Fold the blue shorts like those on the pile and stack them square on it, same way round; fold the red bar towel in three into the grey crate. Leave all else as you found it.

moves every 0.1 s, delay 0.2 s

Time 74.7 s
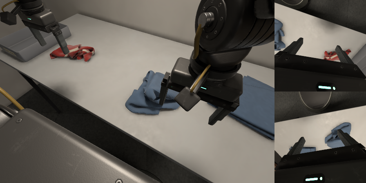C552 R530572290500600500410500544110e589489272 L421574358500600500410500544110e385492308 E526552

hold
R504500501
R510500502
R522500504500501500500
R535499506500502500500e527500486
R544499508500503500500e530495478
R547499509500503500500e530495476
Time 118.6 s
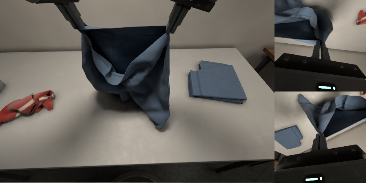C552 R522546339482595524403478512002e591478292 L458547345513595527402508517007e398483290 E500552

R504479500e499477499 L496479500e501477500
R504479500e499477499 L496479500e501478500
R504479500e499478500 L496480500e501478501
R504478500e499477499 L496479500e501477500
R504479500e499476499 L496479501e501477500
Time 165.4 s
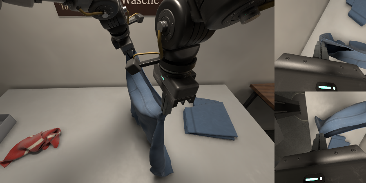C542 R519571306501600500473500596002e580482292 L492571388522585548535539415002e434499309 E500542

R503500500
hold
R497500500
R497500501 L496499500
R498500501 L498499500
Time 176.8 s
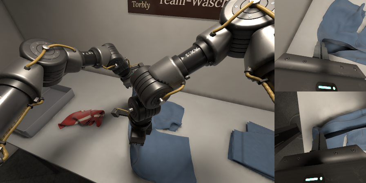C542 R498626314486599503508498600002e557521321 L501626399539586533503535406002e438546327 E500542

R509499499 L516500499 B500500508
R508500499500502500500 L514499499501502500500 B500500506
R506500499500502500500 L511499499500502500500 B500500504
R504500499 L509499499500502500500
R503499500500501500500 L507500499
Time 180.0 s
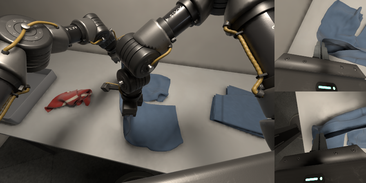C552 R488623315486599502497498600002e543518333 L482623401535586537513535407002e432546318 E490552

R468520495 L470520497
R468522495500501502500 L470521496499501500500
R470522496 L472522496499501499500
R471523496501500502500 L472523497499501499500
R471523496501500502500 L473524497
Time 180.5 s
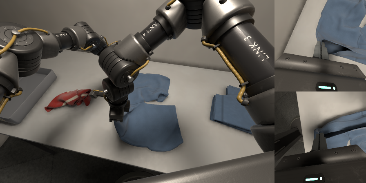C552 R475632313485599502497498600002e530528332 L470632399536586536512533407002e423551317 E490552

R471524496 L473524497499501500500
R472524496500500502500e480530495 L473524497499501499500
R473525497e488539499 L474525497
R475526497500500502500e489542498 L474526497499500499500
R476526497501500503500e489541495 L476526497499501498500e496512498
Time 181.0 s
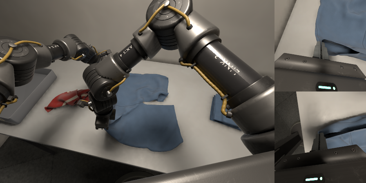C552 R460644311482598502497497600002e518543330 L456644397538586533511532406002e416559316 E490552

R476528497501500503500e489540493 L476528497499501498500e496526495
R476528497501500503500e489540491 L476527497499501497500
R478528497e492540490 L477529497498500497500
R480526498501500502500e491532489 L479527499499500497500
R485520499500501502500e493522491 L486521499
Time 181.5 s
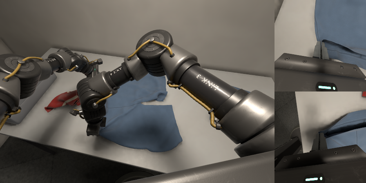C552 R447658309478598503497496600002e513564326 L443658396542585531511529405002e415573313 E490552

R491513499500500502500e496516494 L491514498500501499500
R496506499
L499501500
hold
hold
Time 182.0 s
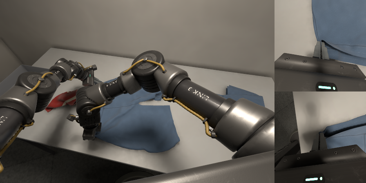C552 R442666309476597503497496600002e511571323 L438666395544584530511528405002e420583311 E490552

hold
R499502500
R497504500
R496505500
R496504500
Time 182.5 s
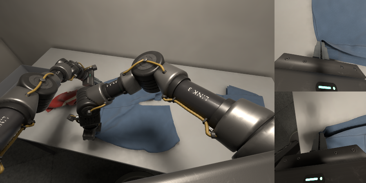C552 R441667309476597503497496600002e510572323 L438666395544584530511528405002e420583311 E490552

R498503500
hold
R500500500
hold
hold
R500500500500501500510
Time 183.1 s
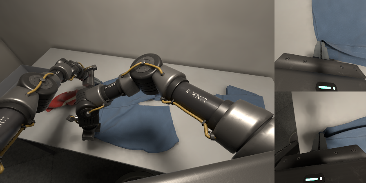C552 R440668309476597503497496600002e509573322 L438666395544584530511528405002e420583311 E490552

R500500500500501500507
hold
R500500500500500500496
hold
hold
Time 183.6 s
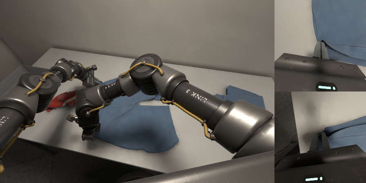C552 R440668309476597503498496600006e509573322 L438666396544584530511528405002e420583311 E490552

R500500500500500500509
hold
hold
hold
R501500500500500500507
hold
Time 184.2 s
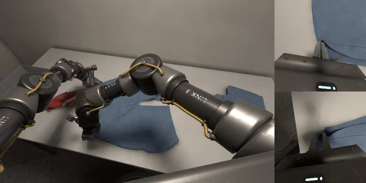C552 R440668309476597503498496600015e509573322 L438666396544584530511528405002e420583311 E490552

hold
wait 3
R498493500
R497484500
R498473501
R502465502
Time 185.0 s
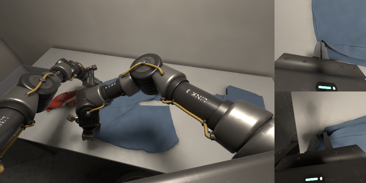C552 R440667309476597503498496600022e509571322 L438666395544584530511528405002e420583311 E490552

R514462504499504498500
R526462505498508496500
R539466506497512495500
R546470506496515494500
R547476507496516495500
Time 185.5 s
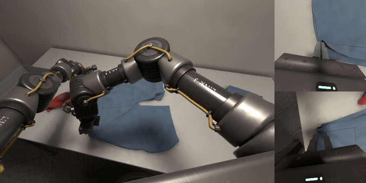C552 R447649311480598503505498600022e516558329 L438666396544584530511528405002e420583311 E490552

R545481508497515496503e532484516
R543486509497515496500e530478513
R542489509497514496504e528478510
R541489509498515497500e533483511
R541490509498515498500e535490510
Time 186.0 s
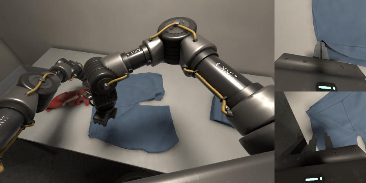C552 R467639315487599503528501596025e529551335 L438666396544584530511528405002e420583311 E490552

R542490511499515498500e535487508
R542490511499515497504e534479506
R542491511499515497500e534478504
R541491511499515498500
R542491512500515498500
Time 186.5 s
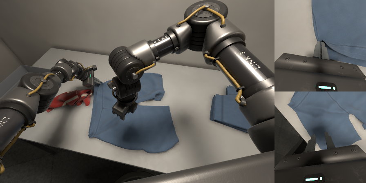C552 R490633320491600503555502583031e549540340 L438666395544584530511528405002e419583311 E490552

R543492513500516498504
R544493514500516498500
R544493514500516498500
R543493515501516499500e543491495
R543493515501517499504e538480491
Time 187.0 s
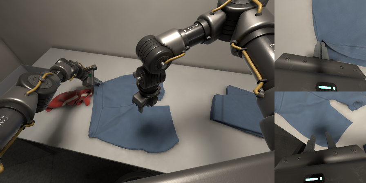C552 R512629327495600504576501565035e571536340 L438666395544584530511528405002e419582311 E490552

R545494516501517499500e539481489
R545494516502517499500
R545495516502518499500
R545495517502518500504
R546496518502518500500
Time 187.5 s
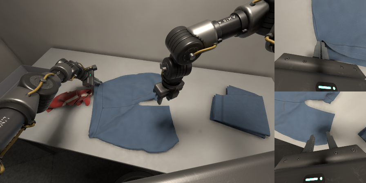C552 R535626335498600508592498539039e592531335 L438667395544584530511528405002e420583311 E490552

R547496519502518500500
R547497519503519500500e540500479
R547497520503519501505e538500477
R548497520503519501500
R548497520503519501500
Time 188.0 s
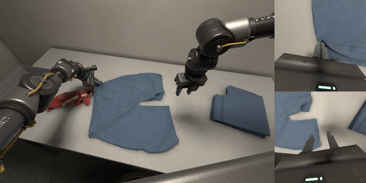C552 R556624344500599511599498511043e610531327 L438666395544584530511528405002e420583311 E490552

R547499520503519501500
R544499520503518502500
R534499516503514502500
R522499510502509501503
R510500505501505500500
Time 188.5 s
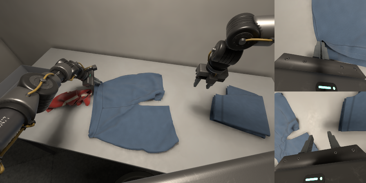C552 R582623355502599516597502475048e629535313 L438666395544584530511528405002e420583311 E490552

hold
R499500500
hold
hold
hold
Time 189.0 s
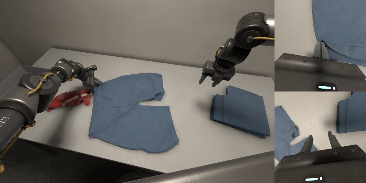C552 R586623357502599517595503469051e630536312 L438666395544584530511528405002e420583311 E490552

hold
hold
hold
R494501501500499500500
R486503503499497499500
R474508506498495499500e478497520
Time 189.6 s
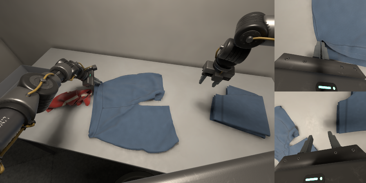C552 R585624358502599517595503469051e630536313 L438666396544584530511528405002e420583311 E490552

R464512508497493499500e470498526
R459515510497492499500e466502528
R459517510497491500500e464506527
R461520509497492500500
R464522508497493500497
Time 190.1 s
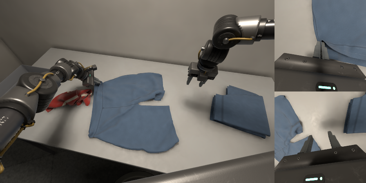C552 R568630361502599513598500481051e615536325 L438666395544584530511528405002e420583311 E490552

R465524507497493500500
R466524507497493500500
R468526507497493500500
R470527507497494500500
R472528506497494501500
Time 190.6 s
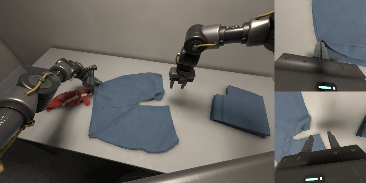C552 R552640365501600507600499492048e600542334 L438666396544584530511528405002e420583311 E490552

R474529506497494501500
R475532506497495501500
R476535505497495500500
R483537504e472524504
R491536501500498500500
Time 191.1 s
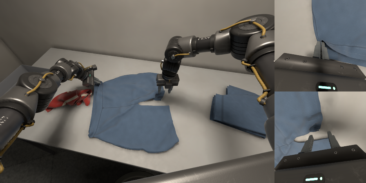C552 R538656368500600501600500502048e583553340 L438666396544584530511528405002e419583311 E490552

R498528500
R500519500
R501509500
hold
hold
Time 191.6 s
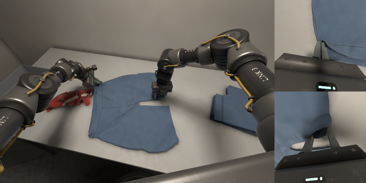C552 R534671369500600500600500505048e574564340 L438666395544584530511528405002e419583311 E490552

hold
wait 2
R500501500
R500502500
R500503500
R500503500
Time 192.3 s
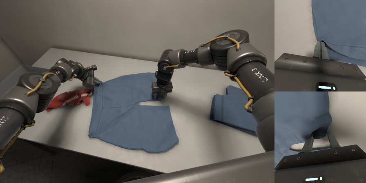C552 R534671369500600501600500505048e574564340 L438666395544584530511528405002e420583311 E490552

R500503500
R500502500
R500502500
hold
hold
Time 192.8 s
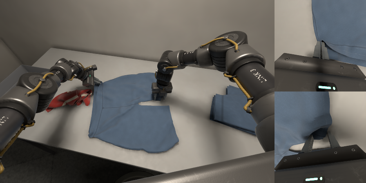C552 R534672369500600501600500505048e574565340 L438666396544584530511528405002e420583311 E490552

R500502500500500500492
hold
hold
hold
hold
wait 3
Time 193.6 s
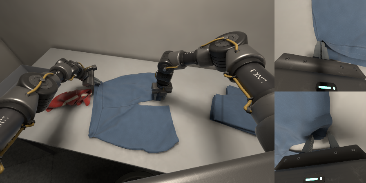C552 R534672369499600501600501505040e574565340 L438666396544584530511528405002e420583311 E490552

R502502500500500499494
hold
hold
R501503499
R501503499499500500494
R501502500
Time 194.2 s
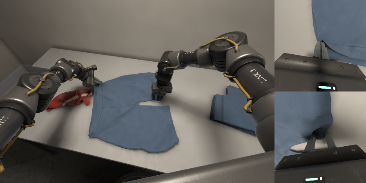C552 R534672369500600501600500505034e574565340 L438666396544584530511528405002e420583312 E490552

R502502500
R502502500500500499500
R501503499500500499493
R501502499
hold
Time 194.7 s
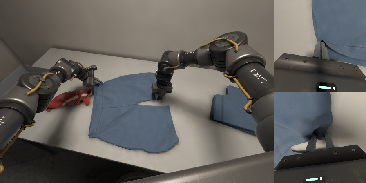C552 R534672369499600500600501505022e574565340 L438666396544584530511528405002e420583312 E490552

hold
R501503499500500499494
hold
hold
R502502500
R502502500499500499494
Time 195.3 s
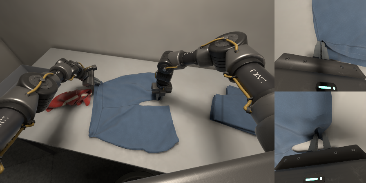C552 R534672369499600501600500505016e574565340 L438666396544584530511528405002e420583312 E490552

hold
R502503499
hold
R502503499500500500495
hold
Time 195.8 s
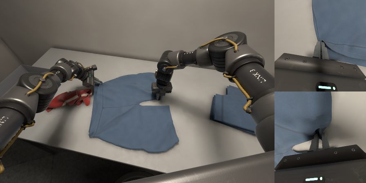C552 R534672369500600500600500505012e574565340 L438666396544584530511528405002e420583312 E490552

R502503500
hold
hold
R501502499
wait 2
R502503500
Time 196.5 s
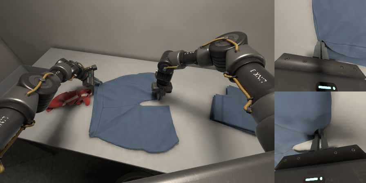C552 R534672369499600500600501505007e574565340 L438666396544584530511528405002e420583312 E490552

hold
R502502499
hold
hold
R501503500
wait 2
R502502499
